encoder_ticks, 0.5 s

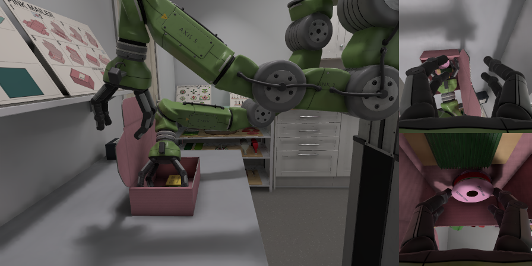R joints -16 10 39 52 69 -110 -127, 545 77 902, -2 57 -82, -100 -2 0, 74, tips 18 -32 150, 18 58 148, -18 55 147, -18 -55 147. L joints 2 6 78 45 70 -150 -116, 596 187 1116, 26 -11 -96, 97 2 26, 66, tips 19 41 147, 18 -41 147, -18 -41 147, -18 41 147. Torso joints 757. Base. Camera 376 717 1215, 9 -97 -22, -100 -8 -4
1869,2159,2487,2637,2834,798,604,74,18,-32,150,18,58,148,-18,55,147,-18,-55,147,2071,2114,2939,2560,2840,336,732,66,19,41,147,18,-41,147,-18,-41,147,-18,41,147,757,0,0,2048

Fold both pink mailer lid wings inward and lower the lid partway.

1902,2059,2703,2712,2922,564,784,105,18,-51,147,18,72,148,-18,67,147,-18,-67,147,2030,2280,2881,2388,2855,324,785,67,19,41,147,18,-42,147,-18,-41,147,-18,41,147,757,0,0,2048
